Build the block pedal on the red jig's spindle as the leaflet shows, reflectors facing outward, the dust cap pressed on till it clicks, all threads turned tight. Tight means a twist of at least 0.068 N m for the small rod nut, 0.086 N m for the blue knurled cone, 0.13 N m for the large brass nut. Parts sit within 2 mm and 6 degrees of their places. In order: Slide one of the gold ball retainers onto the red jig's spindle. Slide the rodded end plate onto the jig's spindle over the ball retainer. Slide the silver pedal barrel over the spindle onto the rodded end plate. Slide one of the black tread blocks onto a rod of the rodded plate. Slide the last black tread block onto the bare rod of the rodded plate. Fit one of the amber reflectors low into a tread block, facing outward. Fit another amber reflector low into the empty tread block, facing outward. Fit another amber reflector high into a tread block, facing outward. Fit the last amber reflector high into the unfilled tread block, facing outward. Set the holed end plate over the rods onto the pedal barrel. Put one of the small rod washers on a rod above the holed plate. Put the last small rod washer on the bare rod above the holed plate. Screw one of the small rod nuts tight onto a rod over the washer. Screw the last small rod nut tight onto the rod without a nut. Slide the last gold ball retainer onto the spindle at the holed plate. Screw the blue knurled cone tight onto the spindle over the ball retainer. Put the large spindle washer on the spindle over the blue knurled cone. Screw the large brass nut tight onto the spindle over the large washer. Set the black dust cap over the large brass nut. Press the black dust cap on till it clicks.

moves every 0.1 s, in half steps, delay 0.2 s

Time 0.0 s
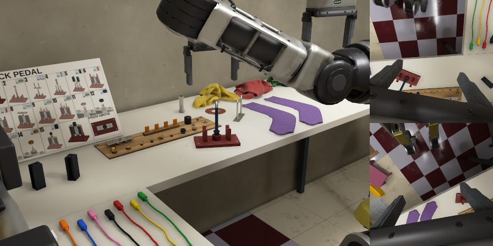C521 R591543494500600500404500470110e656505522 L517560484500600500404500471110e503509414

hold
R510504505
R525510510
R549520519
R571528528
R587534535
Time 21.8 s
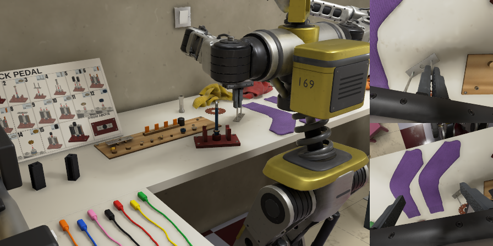C521 R596575595500600500418500443110e665540591 L548617600500600500406500466005e507544542

L467448444500532500500e435450472
L462438435500538500500e430448463
L459434427498542501500e428448453
L457434426497544499500e431454448
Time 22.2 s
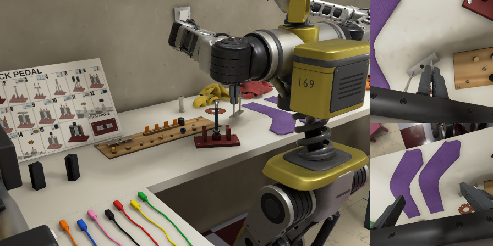C521 R596575595500600500418500443110e666540591 L542607590500600501401500486005e493534536

L456432424497544499500e432458441
L458432424500544500500e440462439
L457432426500544500500e442466433
L457432426498544501500
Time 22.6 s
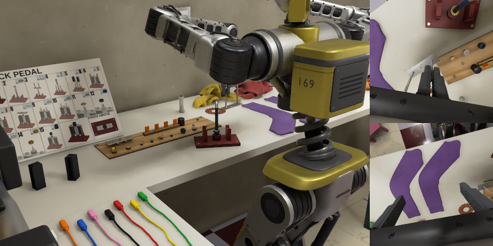C521 R596575595500600500418500443110e666540591 L533592573500600500402500519005e479524523

L457434426498544501500
L459438427498542501500
L461446433498540501500
L468462446500534500500
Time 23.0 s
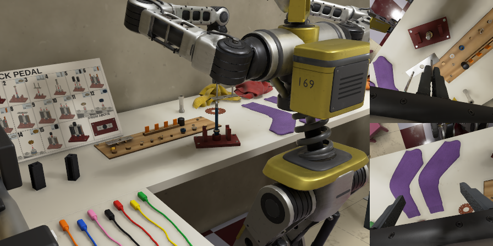C521 R596575595500600500418500443110e666540591 L523578557500600501414500550005e468519508

L478480461499524498500
L488502479497512499500
L495518493498504501500e496504495
L500516500
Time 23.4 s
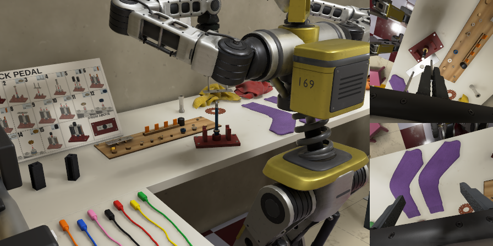C521 R596575595500600500418500443110e666540591 L517571546500600500427500568005e463520499

hold
hold
hold
L500516500
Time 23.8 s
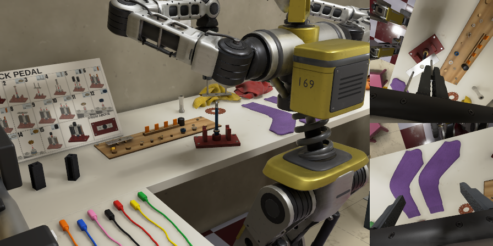C521 R596575595500600500418500443110e665540591 L517574546500600500427500568005e463520499

L500532500502498499500
L498540501
L498538501
L500532500
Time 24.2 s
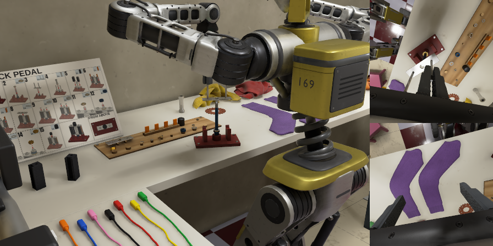C521 R596575595500600500418500443110e665540591 L517580546500600501427499568005e462523499

L502524499
hold
L500502500
hold
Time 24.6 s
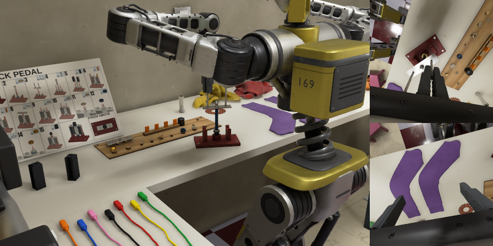C521 R596575595500600500418500443110e665540591 L517585546500600500427500568005e461525500

hold
L500516500
L500532500
L500548500e498518507
L500558500e499522509
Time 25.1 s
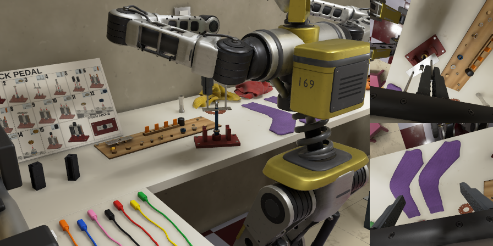C521 R596575595500600500418500443110e665540591 L517588546500600501426500568005e461526500

L502558499e499526509
L500552500
L500538500
L500524500
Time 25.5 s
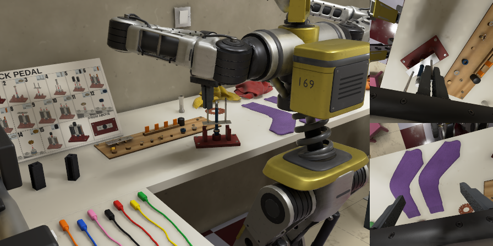C521 R596575595500600500418500443110e665540591 L517601546500600501427500568005e461533502

L500512500
hold
hold
L500502500500500500510
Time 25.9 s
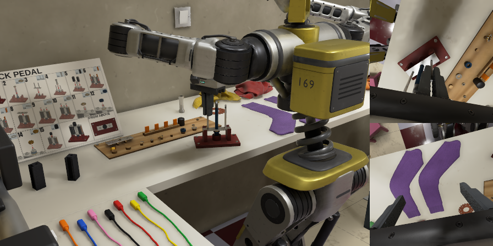C521 R596575595500600500418500443110e665540591 L517604546500600501427500568005e461535503

L500502500500500500509
hold
hold
hold
hold
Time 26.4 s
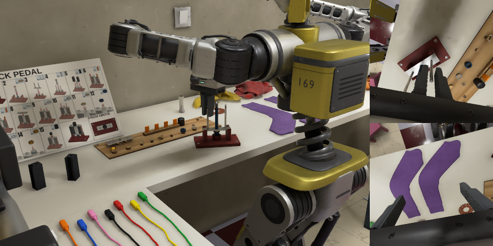C521 R596575595500600500418500443110e665540591 L517605546500600501427500568014e461535503

L500482500
L500462500
L500450500
L500450500
L500464500
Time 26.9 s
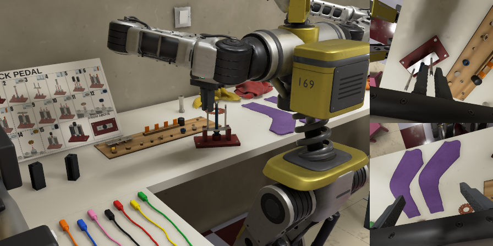C521 R596575595500600500418500443110e665540591 L517598546500600501427500568014e461532502

L499478504500498500500
L494480524503494497500
L488478549508488493527
L481486577513480489500e502500506
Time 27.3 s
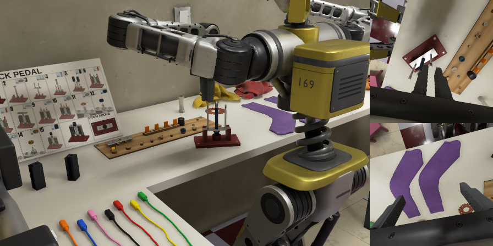C521 R596575595500600500418500443110e665540591 L517592547500600501426499567014e461529501

L475498598517474488500e505508515
L472508607519470489500e508516523
L471514610521470488500e509522524
L469516611521470488500
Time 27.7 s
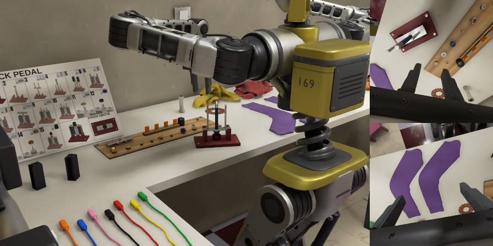C521 R596575595500600500418500443110e666540591 L511590568508599514414500551041e462531504

L467516611522470490500
L470516613525470493500
L469516611525470493500
L467516611524470496500e527524539
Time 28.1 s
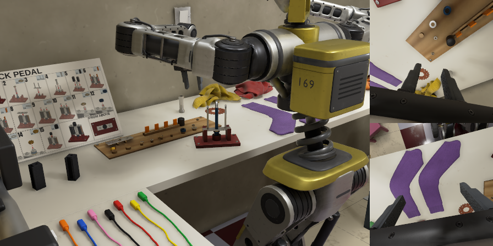C521 R596575595500600500418500443110e665540591 L505593593510594532405500531041e465537511

L467516611524470496500e535518545
Re502500499 L468518607525472498500
L470522600523474500500
L476530581519478500500
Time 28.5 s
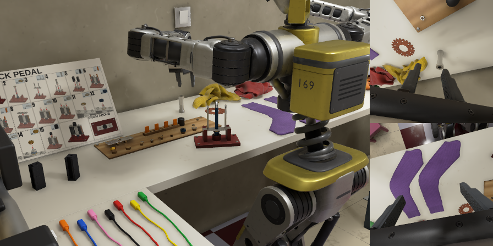C521 R596575595500600500418500443110e665540591 L497597617505587549400500509041e473541521

L483542559515484499500
L491538533509490501500
L497534510
L500520500
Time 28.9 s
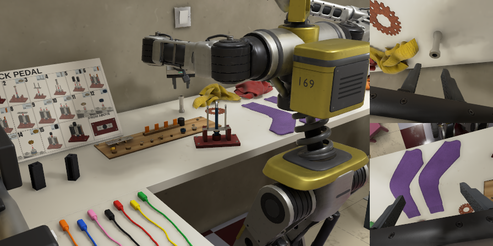C521 R596575595500600500418500443110e666540591 L493604630498581558400500496041e480548528

hold
hold
L500500500
L500502500
L501512502
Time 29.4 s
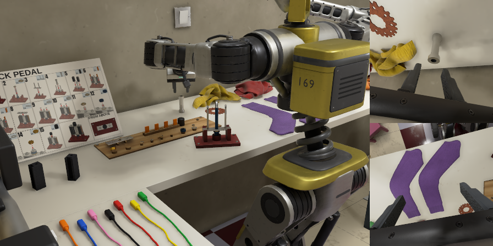C521 R596575595500600500418500443110e666540591 L493607630497581558400500496041e480549528

L501522502
L499528503
L498530501
L500528500
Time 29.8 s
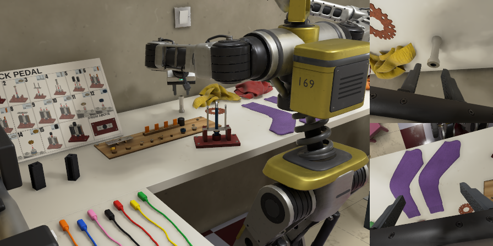C521 R596575595500600500418500443110e666540591 L493611630497581558400500496041e481552529

L500520500
hold
L500502500
hold
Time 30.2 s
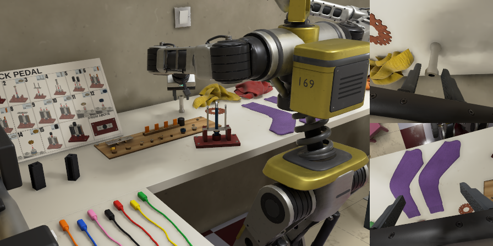C521 R596575595500600500418500443110e666540591 L493616630497581558400500496041e482555529

L500500500500500500475
hold
hold
hold
hold
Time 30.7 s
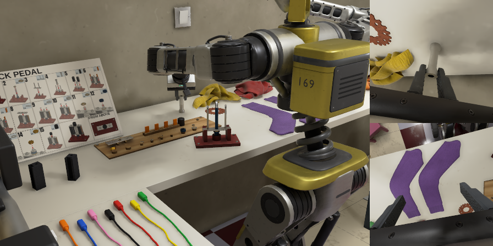C521 R596575595500600500418500443110e666540591 L493615630497581558400500496023e482555529

L500500500500500500493
L500500500500500500504
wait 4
L505490485500508500500
L513480466500516500500
L522466443500526500500
L533454427499534498500e439470443
L538446414499540498500e441466436
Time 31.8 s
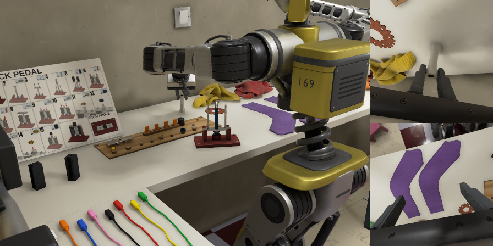C521 R596575595500600500418500443110e666540591 L495613625502581559400499504023e475552523

Re502500499 L539444406500544500500e446468432
L540442403500546500500e452474432
Re498502501 L542444402499546498500e461478433
L540442405499544498500
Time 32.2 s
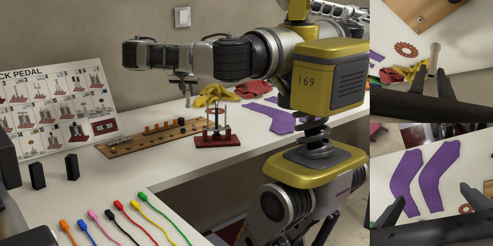C521 R596575595500600500418500443110e666539591 L502602608517581556405499530023e465546512

L540444403498544501500
L540442403500546500500
L539442401499546498500
L539442401497546499500e488482453
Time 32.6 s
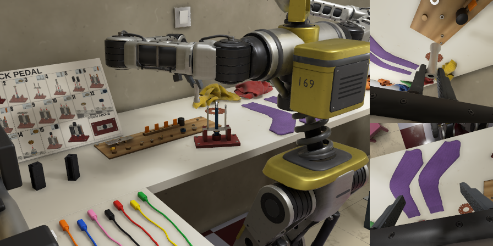C521 R596575595500600500418500443110e666539591 L512588584537581546423499563023e457541494

L539442401497546499500e492478458
L537444402499544498500
L535450407500542500500
L528466424500536500500
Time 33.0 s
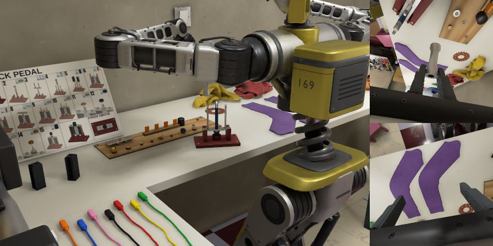C521 R596575595500600500418500443110e665540591 L520576562550581530448500586023e454538484

L522484443499526498500
L513506470499514498500
L505520490
L499516498
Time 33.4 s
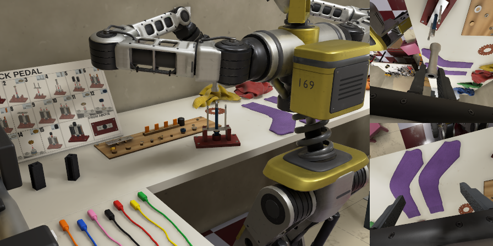C521 R596575595500600500418500443110e665540591 L526570547556581518469500595023e453538480

hold
hold
hold
L501516502
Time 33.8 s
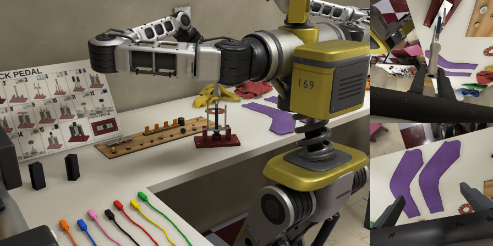C521 R596575595500600500418500443110e665540591 L526573547556581518470500595023e453539479

L501532502498500501500
L500538500e501508502
L500538500
L500532500
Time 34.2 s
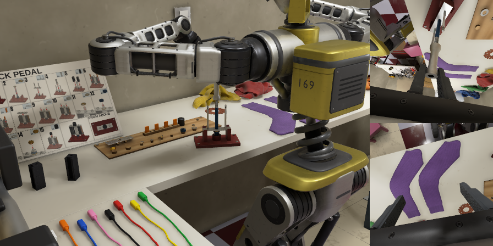C521 R596575595500600500418500443110e665540591 L526579547556581517470501595023e453541480

L500524500
L500512500
hold
hold
